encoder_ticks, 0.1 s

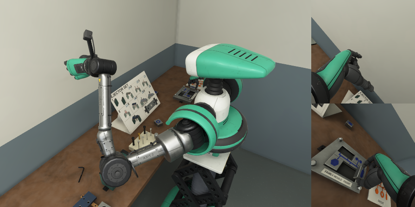R joints 35 100 -73 75 149 -24 -62, 347 -681 929, 2 -9 -100, 100 -1 2, 25, tips 15 19 124, 15 73 125, 6 45 62, -10 43 56, -22 41 51. L joints 71 60 -14 114 64 -82 115, 494 269 1479, 65 -73 -21, -71 -68 18, 72, tips 15 12 123, 16 -106 124, 6 -43 75, -10 -40 66, -21 -39 60. Torso joints 351. Base. Camera -153 745 1789, 43 -70 -57, -85 -52 0
2450,3187,1217,2901,3746,1775,1344,25,15,19,124,15,73,125,6,45,62,-10,43,56,-22,41,51,2857,2735,1889,3349,2780,1110,3359,72,15,12,123,16,-106,124,6,-43,75,-10,-40,66,-21,-39,60,351,0,0,2048

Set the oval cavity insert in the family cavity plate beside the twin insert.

2454,3197,1203,2925,3762,1795,1339,10,16,33,121,16,59,123,6,45,62,-10,43,56,-21,41,51,2856,2736,1890,3349,2781,1111,3359,71,15,12,123,16,-106,124,6,-43,75,-10,-40,66,-21,-39,60,352,0,0,2048
